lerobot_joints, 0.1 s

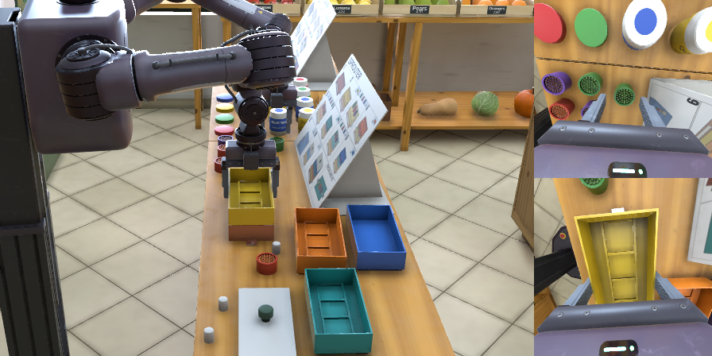R joints 98 7 -113 101 -67 4 101, 394 20 69, 0 0 -100, 99 -15 0, 99. L joints 104 51 -130 78 -63 14 -161, 531 392 61, 0 0 -100, 99 -16 0, 60. Torso joints 770. Base. Camera 137 -1403 840, 18 87 -45, 98 -20 2
{"right_j1.pos": 98.4, "right_j2.pos": 7.3, "right_j3.pos": -113.4, "right_j4.pos": 100.9, "right_j5.pos": -66.6, "right_j6.pos": 3.8, "right_j7.pos": 101.3, "right_grip.pos": 90, "left_j1.pos": 103.9, "left_j2.pos": 50.7, "left_j3.pos": -129.9, "left_j4.pos": 78.1, "left_j5.pos": -63.0, "left_j6.pos": 14.3, "left_j7.pos": -161.2, "left_grip.pos": 55, "t1.pos": 769.6, "forward.pos": 0.0, "left.pos": 0.0, "turn_left.pos": 0.0}

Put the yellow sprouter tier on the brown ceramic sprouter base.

{"right_j1.pos": 98.3, "right_j2.pos": 7.1, "right_j3.pos": -113.5, "right_j4.pos": 100.8, "right_j5.pos": -66.6, "right_j6.pos": 3.6, "right_j7.pos": 101.3, "right_grip.pos": 100, "left_j1.pos": 103.9, "left_j2.pos": 50.7, "left_j3.pos": -129.8, "left_j4.pos": 78.2, "left_j5.pos": -63.0, "left_j6.pos": 14.3, "left_j7.pos": -161.2, "left_grip.pos": 55, "t1.pos": 769.4, "forward.pos": 0.0, "left.pos": 0.1, "turn_left.pos": 0.0}
